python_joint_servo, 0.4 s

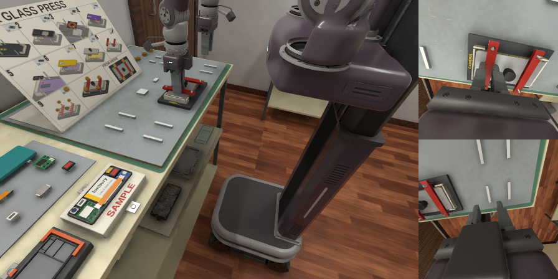R joints 0 19 40 102 0 18 0, 393 -188 951, 1 0 -100, 0 -100 0, 38. L joints -21 39 30 93 2 18 -161, 412 53 895, -1 -1 -100, 0 -100 1, 17. Torso joints 796. Base. Camera 141 636 1253, 18 -71 -68, -95 -30 6
right.servo_j([-0.003, 0.337, 0.700, 1.773, 0.008, 0.316, -0.008])
right.gripper.move(0.038)
left.servo_j([-0.364, 0.678, 0.530, 1.619, 0.029, 0.319, -2.806])
left.gripper.move(0.017)
torso.move(0.796)
base.move(0.000, 0.000, 0.000)

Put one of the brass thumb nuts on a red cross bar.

left.servo_j([-0.364, 0.666, 0.528, 1.626, 0.027, 0.327, -2.805])
left.gripper.move(0.032)
